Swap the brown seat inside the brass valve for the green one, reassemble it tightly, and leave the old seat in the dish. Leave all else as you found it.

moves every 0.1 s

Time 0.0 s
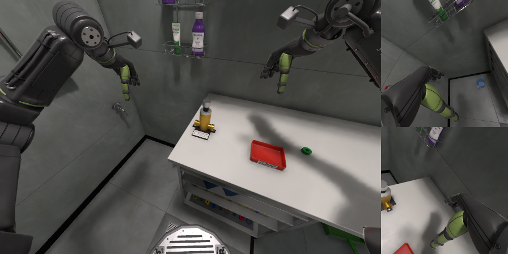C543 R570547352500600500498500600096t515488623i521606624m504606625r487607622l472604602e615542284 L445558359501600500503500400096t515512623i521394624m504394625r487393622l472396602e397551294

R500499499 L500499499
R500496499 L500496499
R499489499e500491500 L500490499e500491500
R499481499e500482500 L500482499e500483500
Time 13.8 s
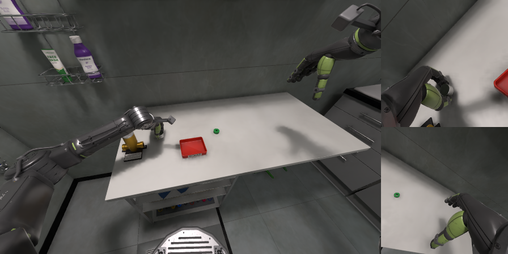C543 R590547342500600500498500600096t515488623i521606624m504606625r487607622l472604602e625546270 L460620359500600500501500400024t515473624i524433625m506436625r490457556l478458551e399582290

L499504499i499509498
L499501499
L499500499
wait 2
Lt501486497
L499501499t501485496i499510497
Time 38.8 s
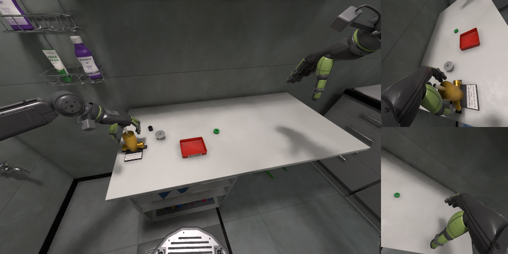C543 R590547342500600500498500600096t515488623i521606624m504606625r487607622l472604602e625546270 L434600341500600500421500438069t515495624i524412625m507411625r490460566l479461560e374547265

L501500499500547500500
L501500499500551500500
L502498500500553500500
L502499499500555500500
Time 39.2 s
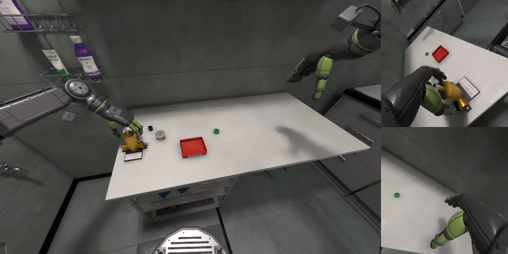C543 R590547342500600500498500600096t515488623i521606624m504606625r487607622l472604602e625546270 L434600341500600500400500508069t515495624i524412625m507411625r490460566l479461560e381552279

L502499498500555500500e534500539
L501499498500555500500e537495537
L501499498500554501500
L500499498500553502500e536492528
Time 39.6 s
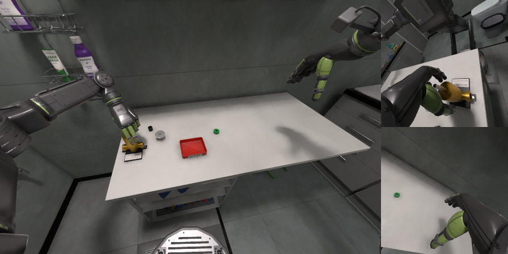C543 R590548342500600500498500600096t515488623i521606624m504606625r487607622l472604602e625546269 L435601340501600500431501572069t515495624i524412625m507411625r490460566l479461560e396552294

L500498498500551502500e532479520
L499498498500543501500e526473513
L498498498500531501500
L498499499500519501500e509492503
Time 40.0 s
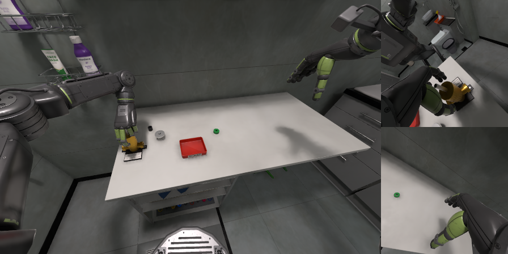C543 R590547342500600500498500600096t515488623i521606624m504606625r487607622l472604602e624546269 L435600339500600500498500600069t515495624i524412625m507411625r490460566l479461560e406543300

L498499499500508500500
hold
L499500499
hold
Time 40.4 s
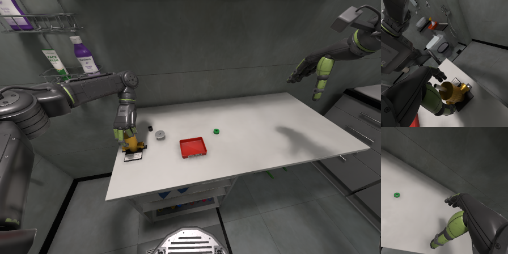C543 R590548342500600500498500600096t515488623i521606624m504606625r487607622l472604602e625546269 L435601339500600499505501600069t515495624i524412625m507411625r490460566l479461560e407543300

L499499499501499500500t500488500i500510500m500511500
L499499499501496500500t500487500i500512500m500512500
L499499500500495500500t500488500i500511500m500512500
Lt500490500i500512500m500512500
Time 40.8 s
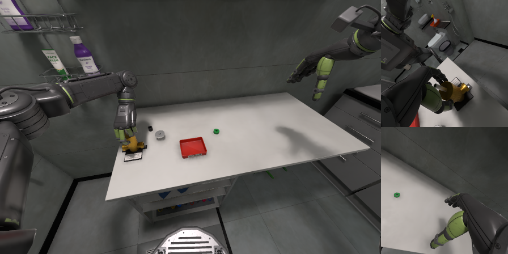C543 R590547342500600500498500600096t515488623i521606624m504606625r487607622l472604602e625546269 L435600340500600500500500600045t515484624i524424626m507424625r490460566l479461560e407543300

L499500499t500499500i500500499m499500500
Lt500494499i499502499m499500499r500499498l500500498
L499500499500496500500t501485497i499505499m499503498r500500497
L499499499500489500500t502480496i499508499m500507498l501500497
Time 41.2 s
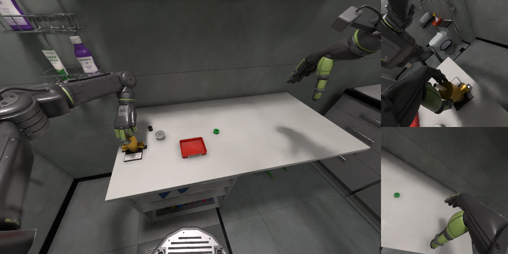C543 R590548342500600500498500600096t515488623i521606624m504606625r487607622l472604602e625546269 L435601340500600500495500600041t514482624i524425625m506426624r490460564l478461558e407543300

L499499499500478500500t502482497r500500497
L499499499501464500500t503479496i499512498m500509498r500500497l501499498e484503491
L498499499501454500500r500500497l501500498
L498500499501448500500m500509498r500500497l500500498e469499477
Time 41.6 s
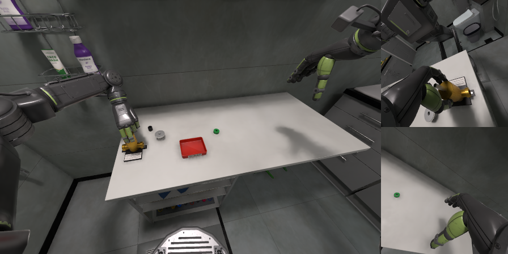C543 R590547342500600500498500600096t515488623i521606624m504606625r487607622l472604602e625546269 L435600340499600500442499582040t514482624i524426625m506427624r490460560l479460555e400544296

L498500499501445499500t503478495l500500498
L498500499501445499500t504478495r500499497l500500498e463499466
L497500499500445499500
L497500499500444499500l500499498e468496460
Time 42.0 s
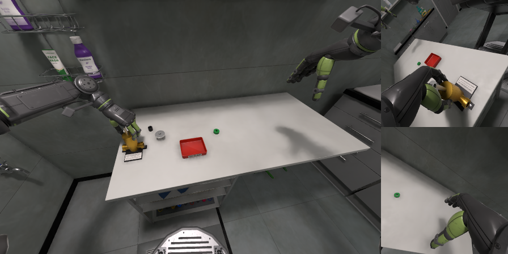C543 R590547342500600500498500600096t515488623i521606624m504606625r487607622l472604602e625546269 L434600341500600500401500513040t513481624i524426625m506427625r491459558l479460553e385544282

L497500498501446500500
L498499497501450500500t505479496r499499499
L498499497501454500500
L498500497500459500500r499499499l500499499e491489478
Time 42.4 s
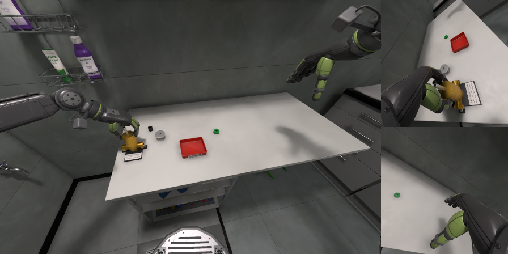C543 R590547342500600500498500600096t515488623i521606624m504606625r487607622l472604602e625546269 L433600341499600500418499443040t514481624i524425625m506427625r490458557l479459552e375541267

L499500497500464499500
L499500497500465500500e496495489
L500500496500465500500e497503494
L500499496500465500500e499507500
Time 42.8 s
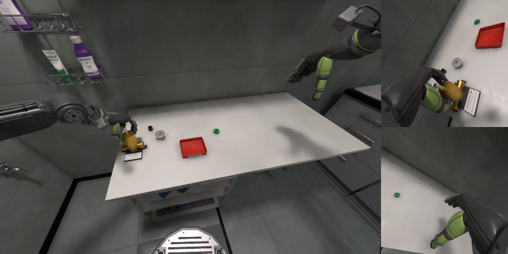C543 R590547342500600500498500600096t515488623i521606624m504606625r487607622l472604602e625546270 L433600340500600500451500413040t515480624i524424625m506426625r490458556l478458551e374539262

L500499497500465500500e500512506
L501499497501460500500
L501499497501454500500
L501499498500449500500
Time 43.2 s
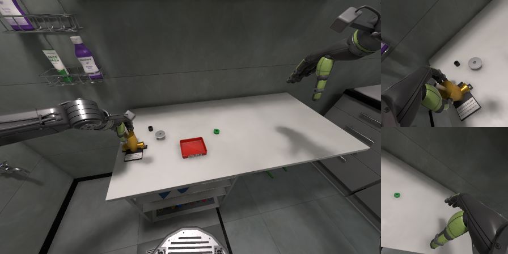C543 R590548342500600500498500600096t515488623i521606624m504606625r487607622l472604602e625546270 L433601340500600500510500400040t516480624i524424625m506426625r490458556l478458551e376541267

L501499498500446500500
L501499498500446501500
L501499499500446501500e538492542
L501499499500445501500
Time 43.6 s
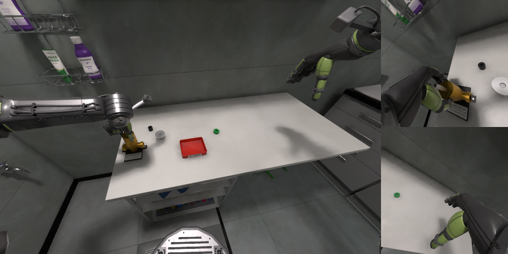C543 R590548342500600500498500600096t515488623i521606624m504606625r487607622l472604602e625546270 L433600339501600500585499447040t516481624i524425625m506427625r490458556l478458551e389537285

L501499499500444501500e541486532
L501499499500447501500e539480524
L500499499501448501500e536483519
L500499499501457500500e527489513
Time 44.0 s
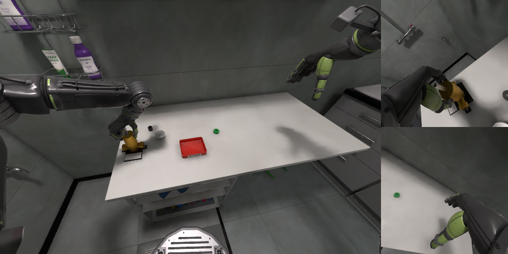C543 R590547342500600500498500600096t515488623i521606624m504606625r487607622l472604602e624546270 L434600339500600500598500522040t516481624i524425625m506427625r490458556l478458551e404531295

L499499500500470500500e520491508
L499499500500482500500
hold
hold
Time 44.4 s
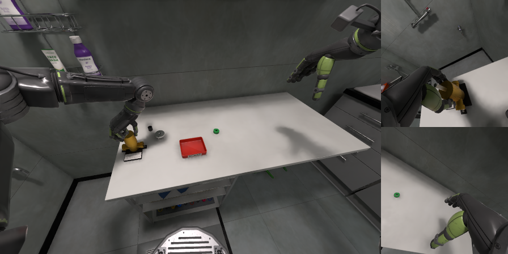C543 R590547342500600500498500600096t515488623i521606624m504606625r487607622l472604602e624546270 L434600339500600500590500543040t515481624i524425625m506427625r490458556l478458551e410529297

L499499499500502500500t502484497i499509499m500507498r500499500
L499499499500504500500t501495499i500503499m500503499
L499499500500504500500t500501500i500499500m500499500r500501500
L499499500500505500500t499503500i500497500m500497500r500501500
